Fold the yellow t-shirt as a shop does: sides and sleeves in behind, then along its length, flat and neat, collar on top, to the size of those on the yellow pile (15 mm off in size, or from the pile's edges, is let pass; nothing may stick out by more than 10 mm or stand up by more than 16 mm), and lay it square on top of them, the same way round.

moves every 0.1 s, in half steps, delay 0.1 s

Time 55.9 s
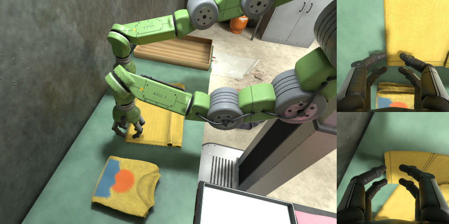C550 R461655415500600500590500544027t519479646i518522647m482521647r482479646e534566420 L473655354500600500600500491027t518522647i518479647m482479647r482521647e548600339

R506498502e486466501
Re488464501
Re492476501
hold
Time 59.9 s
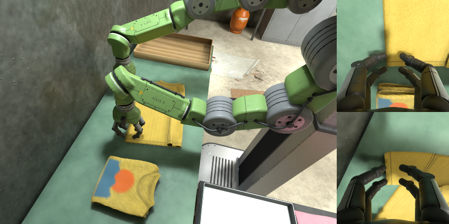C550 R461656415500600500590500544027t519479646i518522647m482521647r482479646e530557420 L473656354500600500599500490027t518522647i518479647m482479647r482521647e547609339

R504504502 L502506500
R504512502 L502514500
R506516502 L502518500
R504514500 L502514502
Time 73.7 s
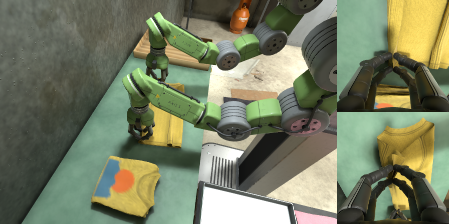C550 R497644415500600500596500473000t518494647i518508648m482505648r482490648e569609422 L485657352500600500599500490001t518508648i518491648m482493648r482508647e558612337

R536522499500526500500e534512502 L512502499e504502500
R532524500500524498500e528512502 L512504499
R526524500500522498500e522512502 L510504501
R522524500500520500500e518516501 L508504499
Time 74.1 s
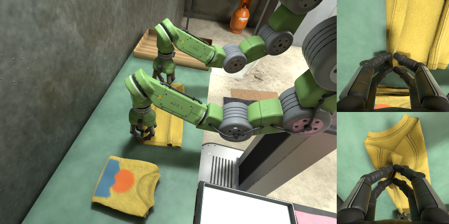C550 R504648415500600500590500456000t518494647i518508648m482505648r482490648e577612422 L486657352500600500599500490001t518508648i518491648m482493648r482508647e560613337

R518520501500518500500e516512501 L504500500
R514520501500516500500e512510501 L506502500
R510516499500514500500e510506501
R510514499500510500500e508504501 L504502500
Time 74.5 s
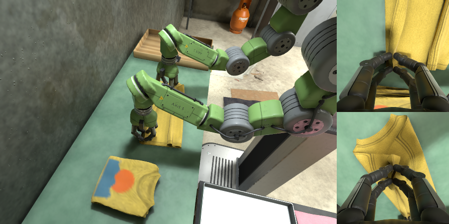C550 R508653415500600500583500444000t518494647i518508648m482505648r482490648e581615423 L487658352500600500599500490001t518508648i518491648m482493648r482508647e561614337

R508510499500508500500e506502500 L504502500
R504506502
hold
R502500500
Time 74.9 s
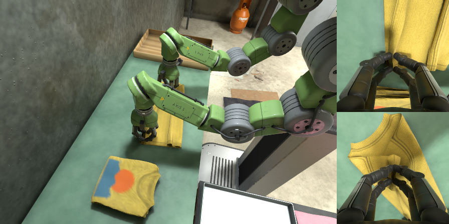C550 R509655415500600500580500439000t518496647i518505647m482505648r482490648e582616423 L488659352500600500599500490001t518508648i518491648m482493648r482508647e561614336

Rm500481490r500518491
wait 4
R500500500
hold
hold
hold
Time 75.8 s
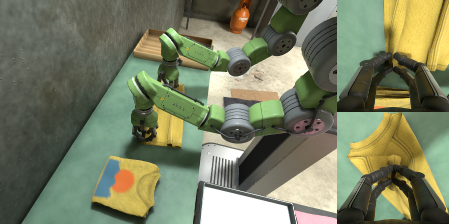C550 R509656414500600500580500439000t518495647i518506647m482505648r482490648e582616423 L488659352500600500599500490001t518508648i518491648m482493648r482508647e561614336

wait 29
Rt500509495i500485492m500483491r500517492 Lt500488494i500518491m500517491r500484492
Rt500499498i500497496m500496495r500505496 Lt500498497i500506495m500505495r500496496
Rt500485499i500514499m500514498r500489498 Lt500513499i500489498m500488498r500512499
Rt500483500i500522500m500522499r500482499 Lt500520499i500481499m500480499r500520499
Rt500482501m500522501r500481501 Lt500519501i500480501m500479501r500520501
Rm500512501r500489501 Lt500509500i500488500m500488500r500512500
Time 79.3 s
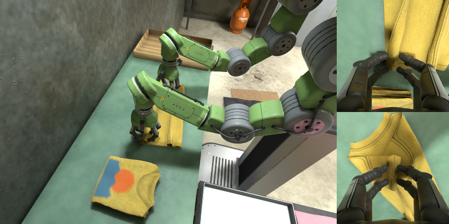C550 R509656414500600500580500439025t518480646i518520646m482520646r482479646e582616423 L488659352500600500599500490028t518523646i518479646m482480646r482521646e561614336

Li500496500m500495500r500504500
Rt500498500m500501500r500499500 Lm500499500
hold
R504498500 L506498500
R508498495 L510498499
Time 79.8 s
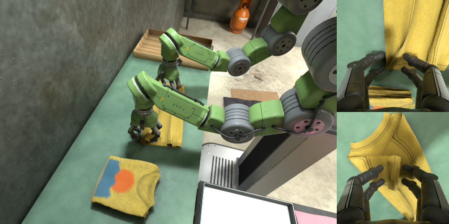C550 R509656414500600500580500439040t518472647i518528647m482528647r482472647e582616423 L488659352500600500599500490040t518528646i518472646m482472646r482528646e561614336

R512498493 L512498499
R512500493 L512498501
R512500493 L514498499
R512498493 L514500499
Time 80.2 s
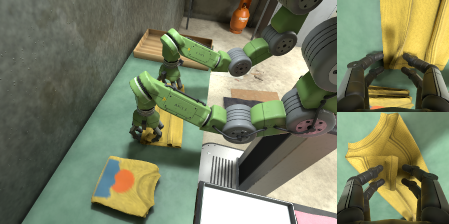C550 R510656413500600500579500439040t518472647i518528647m482528647r482472647e583616422 L490658352500600500599500490040t518528646i518472646m482472646r482528646e563615336

R512498493 L514500499
R510498493 L514498499
R510500493 L512498499
R508500495e506492500 L508498499e502502500
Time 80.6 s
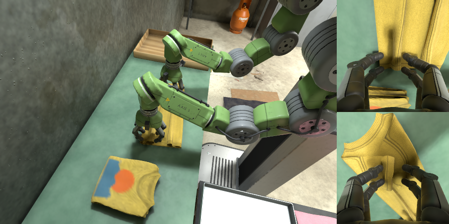C550 R512656412500600500580500439040t518472647i518528647m482528647r482472647e585617422 L492659352500600500599500490040t518528646i518472646m482472646r482528646e565615336

hold
hold
hold
hold
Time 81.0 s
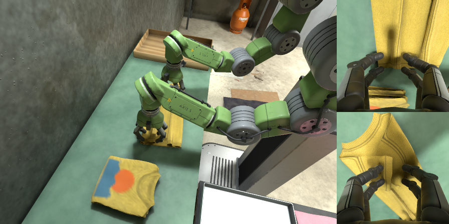C550 R513656411500600500580500439040t518472647i518528647m482528647r482472647e586616422 L493659352500600500599500490040t518528646i518472646m482472646r482528646e566615336

R506498498
R510498495 L502496500
R514498493 L504492500
R512498493 L504490500
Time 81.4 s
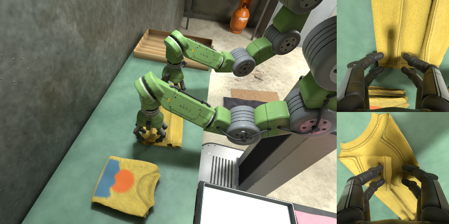C550 R514656411500600500580500439040t518472647i518528647m482528647r482472647e586616422 L493658352500600500599500490040t518528646i518472646m482472646r482528646e566615336

R511500491 L502488502
R512500493 L500488502
R512500493 L500486500
R512500493 L502488500
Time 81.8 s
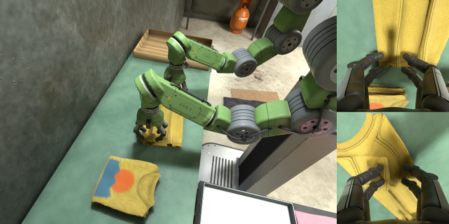C550 R516656409500600500580500439040t518472647i518528647m482528647r482472647e588616422 L493656352500600500599500490040t518528646i518472646m482472646r482528646e566614336

R512498493 L504488500
R512498493 L504490500
R512500493 L502492500
R512500493 L500494500
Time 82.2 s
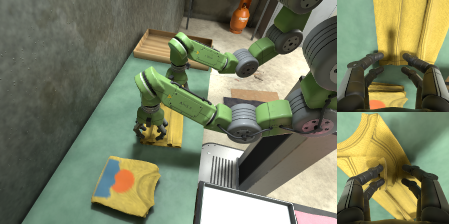C550 R518656408500600500579500439040t518472647i518528647m482528647r482472647e590617422 L493654352500600500599500490040t518528646i518472646m482472646r482528646e566613336

R508500495
hold
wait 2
R502498500
R506498498
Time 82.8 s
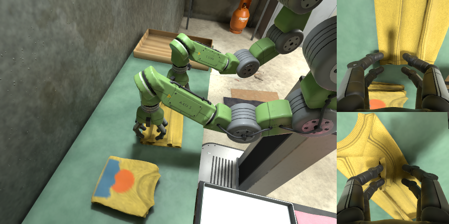C550 R519656407500600500580500439040t518472647i518528647m482528647r482472647e591617422 L493654352500600500599500490040t518528646i518472646m482472646r482528646e565613336

R510500495
R512502493
R512502493
R511500491
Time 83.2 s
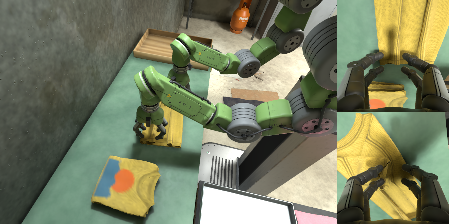C550 R520656406500600500580500439040t518472647i518528647m482528647r482472647e592617422 L493654352500600500599500490040t518528646i518472646m482472646r482528646e565613336

R511500491
R512500493
R512502493
R512500493
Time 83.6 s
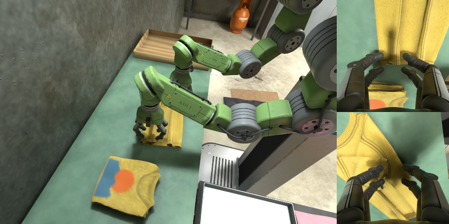C550 R522657404500600500580500439040t518472647i518528647m482528647r482472647e593618421 L493654352500600500599500490040t518528646i518472646m482472646r482528646e565613336

R512500493
R512500493
R512502493
hold
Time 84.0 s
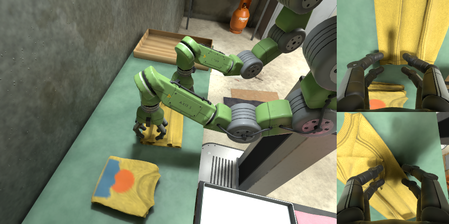C550 R524657403500600500580500439040t518472647i518528647m482528647r482472647e595618421 L493654352500600500599500490040t518528646i518472646m482472646r482528646e565613336

hold
R502498500
hold
R502498500
R502490500e502482500 L502490502
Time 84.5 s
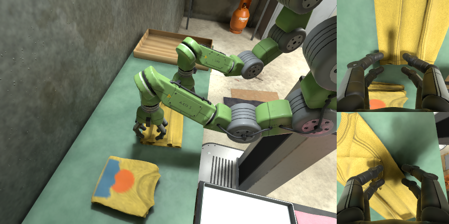C550 R525657402500600500580500439040t518472647i518528647m482528647r482472647e596618421 L493654352500600500599500490040t518528646i518472646m482472646r482528646e565613336

R502476500e502468500 L502476502
R502460500e500478500 L502458500e500458500
R502448502e500452500 L504448500e500452500
R502438500e500436500 L502438500e498444500
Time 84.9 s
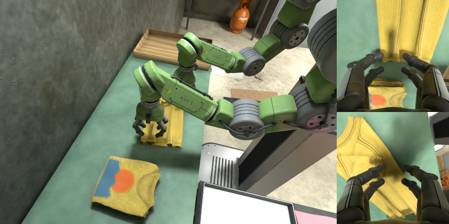C550 R525651402500600500580500439040t518472647i518528647m482528647r482472647e596614421 L493648352500600500599500490040t518528646i518472646m482472646r482528646e566608336

R502440500e500434500 L502440502e498444500
R502448500e498450500 L504448500e498450500
R500450502e498452500 L502450500e498452500
R500452502e500452500 L500452500e498452500
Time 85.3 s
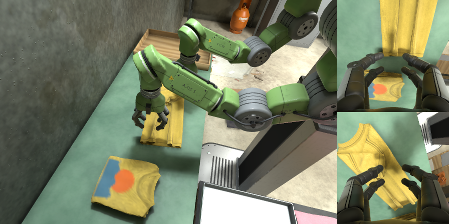C550 R525640402500600500580500439040t518472647i518528647m482528647r482472647e596602421 L493636352500600500599500490040t518528646i518472646m482472646r482528646e565597336

R502458500e500454500 L502456500e498456500
R504468500e502462500 L502468500e500464500
R504484500e500480500 L502484500e500480500
hold
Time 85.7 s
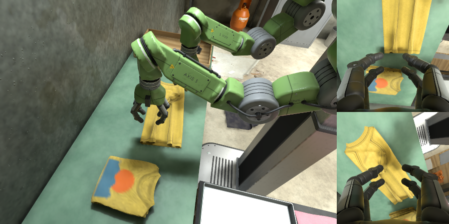C550 R525632402500600500580500439040t518472647i518528647m482528647r482472647e596593421 L493629352500600500599500490040t518528646i518472646m482472646r482528646e565588336

L502498500
hold
hold
R502498498500502500500t500503500i500498500m500497500r500502500 L499498484500510500500t500498500i500502500m500502500r500498500
